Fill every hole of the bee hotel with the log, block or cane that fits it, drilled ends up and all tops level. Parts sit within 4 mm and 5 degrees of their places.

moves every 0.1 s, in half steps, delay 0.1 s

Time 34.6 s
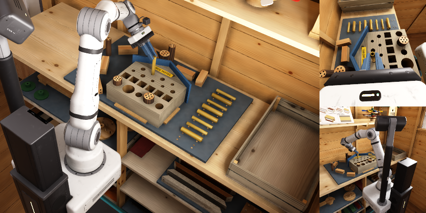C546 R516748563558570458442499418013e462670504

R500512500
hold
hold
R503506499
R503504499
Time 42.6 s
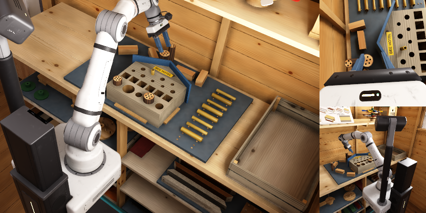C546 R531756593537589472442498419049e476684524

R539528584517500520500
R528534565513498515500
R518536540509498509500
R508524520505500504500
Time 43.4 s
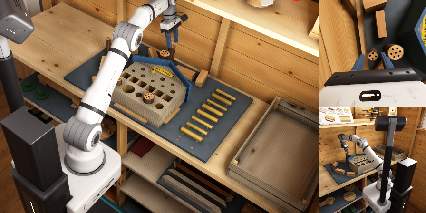C546 R540765613520597484442499419049e488703538

hold
R499512502
R501524503
R501528503
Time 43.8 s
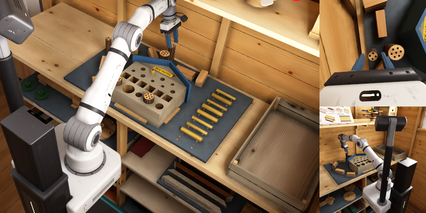C546 R540767614521597484442499419049e488704538

R500524500500500500493
R500518500
R500512500
hold
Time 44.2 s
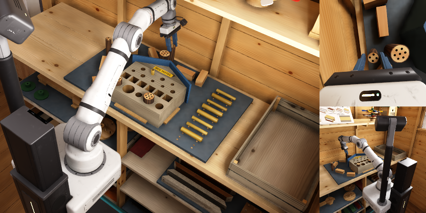C546 R541772614521597484442499419042e488705539

hold
R499498497501500498460
R500498500501500498460
R500498500500500500466
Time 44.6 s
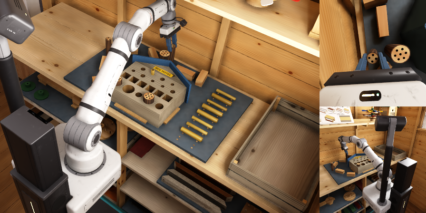C546 R541772614521597485442500419033e488704539

hold
hold
hold
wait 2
R504470487506500496500
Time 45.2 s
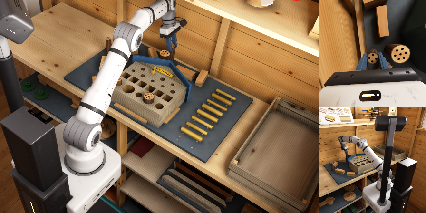C546 R541772614521597484442499419032e488704539

R510440469511500492500
R517430442518500486500
R522440424521500484500
R520444414520500485500
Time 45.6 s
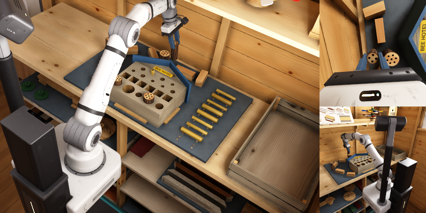C546 R544761605528596494442512419032e485692529

R517444410517500488500
R511446410512500493500
R507446408509500495500
R503446408504500495500
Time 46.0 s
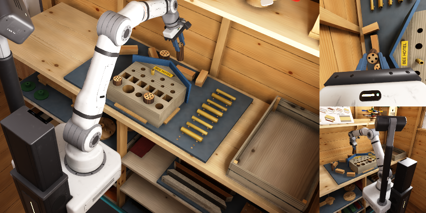C546 R547749586536593506444527421032e478674507

R498450408502500496500
R492460403
R487472398
R481486397
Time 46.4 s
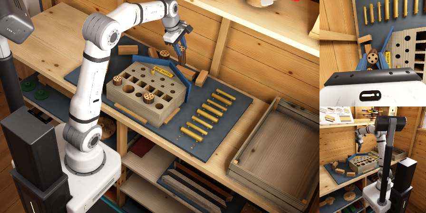C546 R546739565537592508445529422032e470666489

R475500396
R470510398496502503500
R464516400493502505500
R457520401488500510500
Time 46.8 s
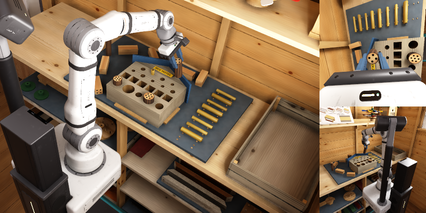C546 R540739542536593507444528422032e459662472

R453520401483500512500
R451520405480500515500
R451520414477500515500
R457518432477500515500
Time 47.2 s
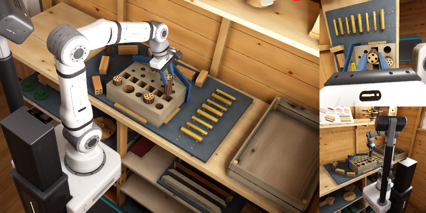C546 R530744521528596495443513419032e450661462

R467516453482500514500
R485510477489500508500
R495502493
hold
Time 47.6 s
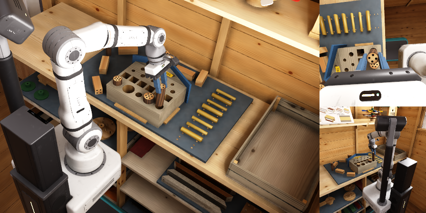C546 R524747512521597485442500418032e447662460

hold
R502510501
R502520501
R500522500
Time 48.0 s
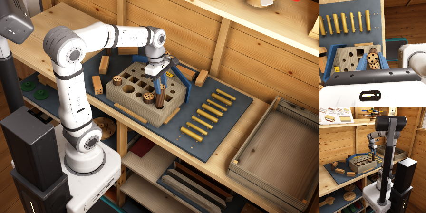C546 R524748512520597485442499418032e447662460

R500516500501500498500
R500508500
hold
R500500500
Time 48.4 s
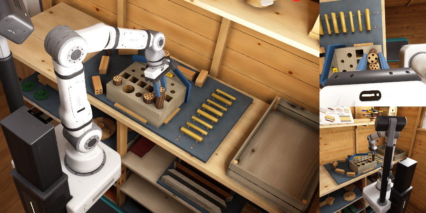C546 R524751512521597485442500418032e448662461

R500500500
R500504500
R500526500
R500550500
R500564500
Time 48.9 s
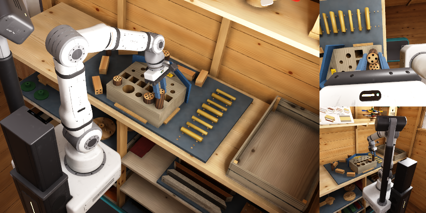C546 R524755512521597485442500418032e449661461

R500566500
R500552500
R500532500
R500514500
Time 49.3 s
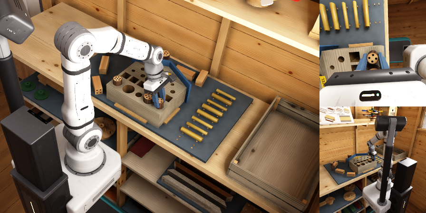C546 R524768512521597485442500418032e454661466

hold
hold
R500500500500500500510
R500500500500500500509
hold
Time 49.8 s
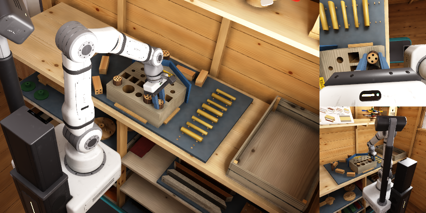C546 R524769512521597485442500418032e454661467

hold
R500484500
R500454500
R506442496503500504500
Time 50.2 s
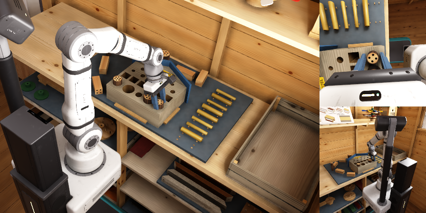C546 R524769512521597485442500418041e454661466

R521456493508500511500
R539476488513500520489
R550494484516500526500
R555508482520500528500
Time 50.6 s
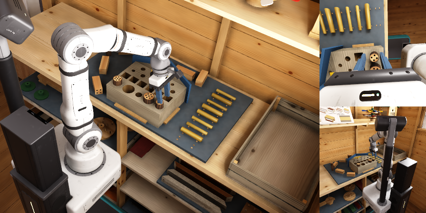C546 R529758511513599491442500418041e453661465

R558520482520500528500
R559528480520500528500
R558532482520500528500
R558532482520500528500
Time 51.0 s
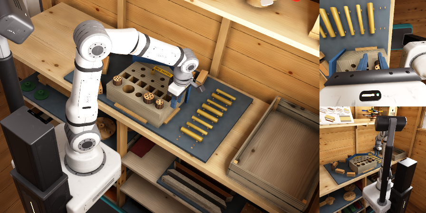C546 R541762507491599506442500418030e468663471

R556530481520498528500
R556530481520500528500
R556530481519500529500
R559532480519500529500
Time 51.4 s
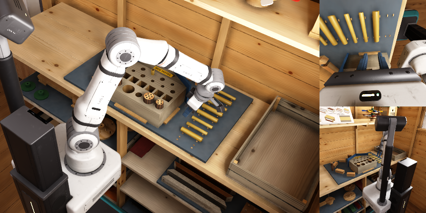C546 R554769502470593521442500418030e490669473

R559532480520500528500
R556532481520500528500
R553534483518500527500
R545538486515500520500
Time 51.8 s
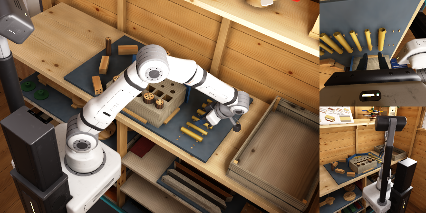C546 R566776498451580534442499418030e514683470

R529540490511500514500
R514530494507500508500
R505516498
hold
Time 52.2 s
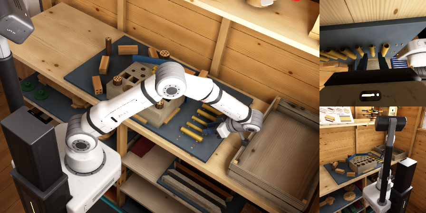C546 R574784496442570541443500418030e527695468

R500498500
hold
R500504500
R497514501
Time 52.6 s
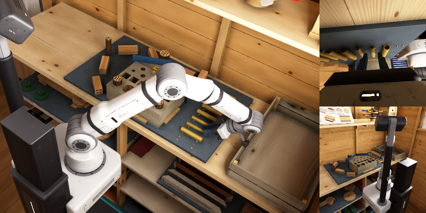C546 R574784496442570541442500418030e527695468

R499520502
R500522500
R500518500498500499493
R500512500
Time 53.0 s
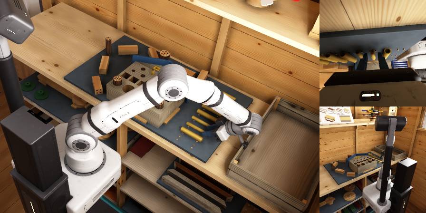C546 R574788496442570541443500418030e529696468

R500506500500500500500
hold
hold
R500500500500500500477
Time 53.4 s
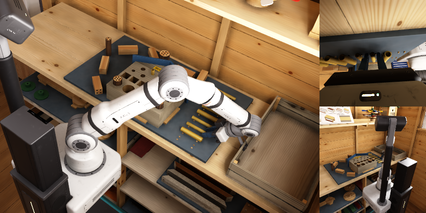C546 R574790496442570540443499418023e529697468

hold
hold
hold
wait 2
R492468507497500496500
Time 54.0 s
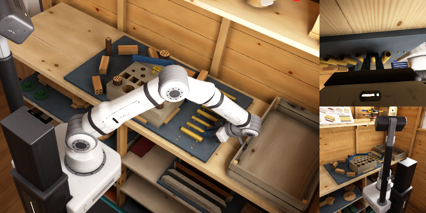C546 R574790496442570540443499418013e529697468

R484434514495500493500
R473414523492500489500
R466414528491500487500
R465412532490500484500
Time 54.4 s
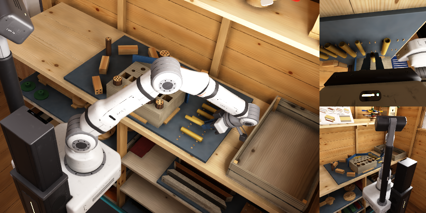C546 R570778499445575538442499418013e521689470

R462414533488500483500
R460426536486500482500
R456442541485500481500
R448456548483500476500
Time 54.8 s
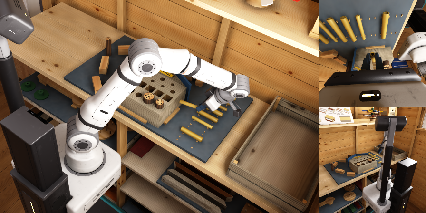C546 R562760506456584531442499418013e502675473

R441464553480500472500
R437470556481500471500
R437474556481500471500
R437474556478500472500
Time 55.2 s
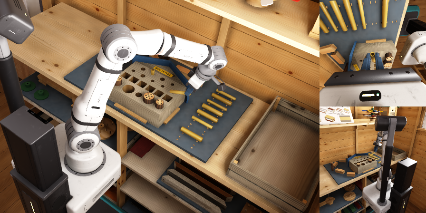C546 R550752517474595517442499418013e482666476

R437476556478500472500
R437478556481500471500
R437480556481500471500
R437480556480500472500
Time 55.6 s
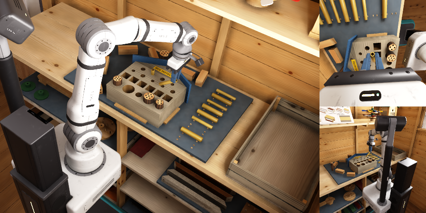C546 R536747530497600501442499418013e466663475

R439482557480500472500
R440486555480500472500
R437488556478500472500
R437490556479500470500
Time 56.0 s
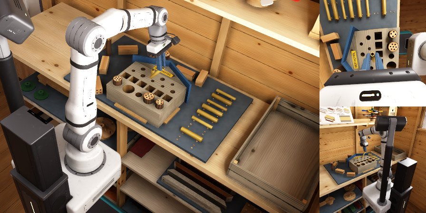C546 R522743542519597486442499418013e460662476

R437492556481500471500
R437494556480500472500
R437498556480502472500
R440504555480502472500
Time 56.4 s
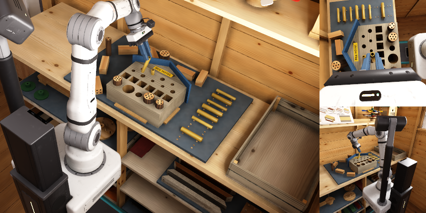C546 R508741555540587471443500418013e458664485

R444508551481500475500
R457516539485500480500
R470524525491500487500
R485516513495500493500
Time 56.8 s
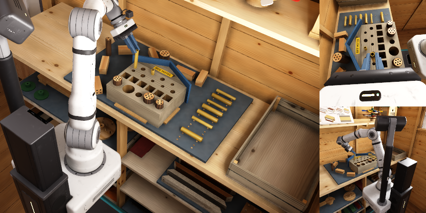C546 R496743566556573460442500418013e456668501

hold
hold
R501500498
hold
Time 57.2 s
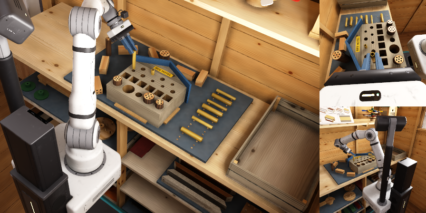C546 R494745567558570458442500418013e455669504

R500510500
R501520498
R501522498
R500518500
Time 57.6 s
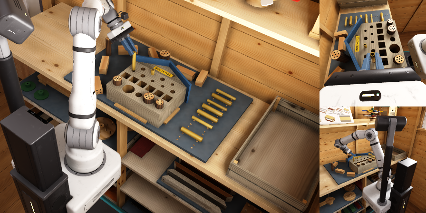C546 R494747567558570458442500418013e455670505

hold
R500512500
hold
hold
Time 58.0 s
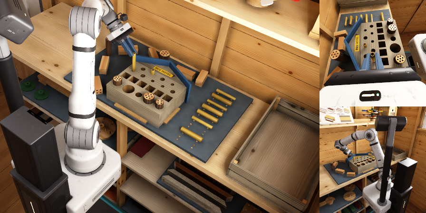C546 R494748567559569458442500418013e455670506

R500504500
R500498500
R500496500
R500498500
R500504500
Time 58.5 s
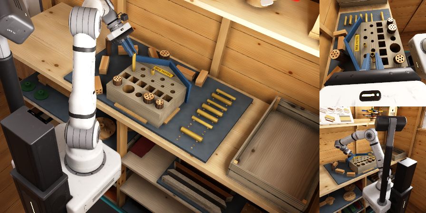C546 R494748567558570458442500418013e455670505

R500510500
R500508500
hold
hold
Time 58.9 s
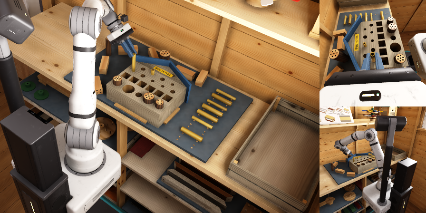C546 R494749567558570458442500418013e455670506

hold
R500526500
R500552500
R500568500
R500566500
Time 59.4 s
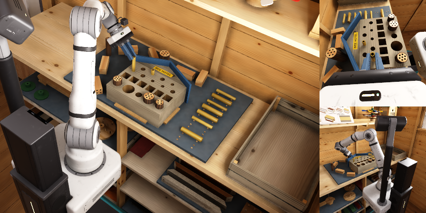C546 R494755567558570458442500418013e455671508

R500552500
R500534500
R499516497
hold
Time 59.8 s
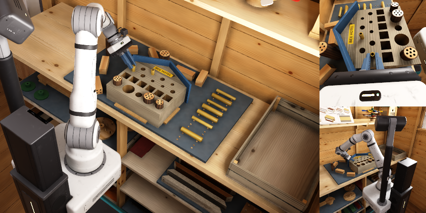C546 R494766567558570458442500418013e455674513

hold
hold
R499502502501500503510
R500502500501500503509
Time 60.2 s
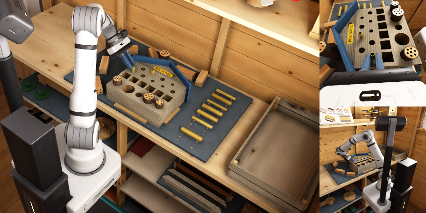C546 R494767567558570458442500418013e455674513

R500502500
R500500500500500500500
R500498500
hold
R500484500
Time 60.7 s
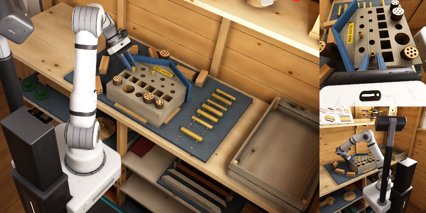C546 R494767567558570459442500418022e455674513

R502456501
R510444507503502504500
R528454520507506508500
R548470539514508513540
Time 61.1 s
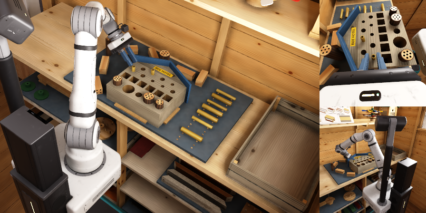C546 R495759568557571459442500419022e456672510

R564486551517512520540
R571494559519514520540
R574500563521514521533
R574502563521514521500
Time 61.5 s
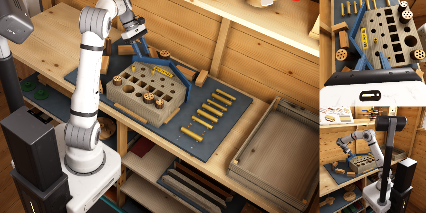C546 R508755578543583464435501424043e463675513

R575502561521514521500
R569510558521514521500
R560522551518512518500
R546534538514508513500
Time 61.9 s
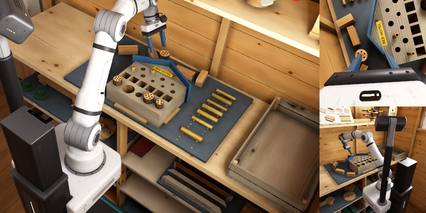C546 R523757592525593473426500432067e475682522

R530542526509506509500
R515534514
R505516504
R500502500502500501500
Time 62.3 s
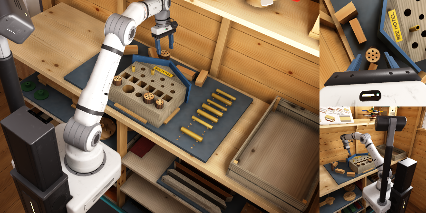C546 R531764598516596479423499436067e482689527

hold
hold
R498512499
R498524499
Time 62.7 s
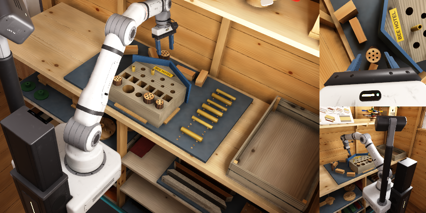C546 R531765598516597480423499436067e482689527

R500528500
R500524500501500498493
R499518497
R498510499
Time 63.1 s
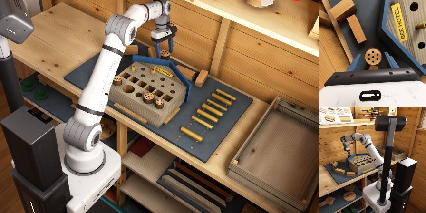C546 R531770598516597480423500436065e482690528

R500504500
hold
R500500500500500500460
R500500500500500500460
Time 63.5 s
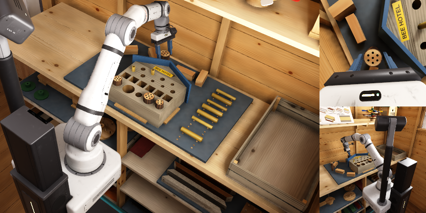C546 R531772598517597480423500436060e482690528

R500500500500500500460
R500500500500500500490
R500500500500500500490
R500500500500500500490
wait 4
R500466500
R496436500
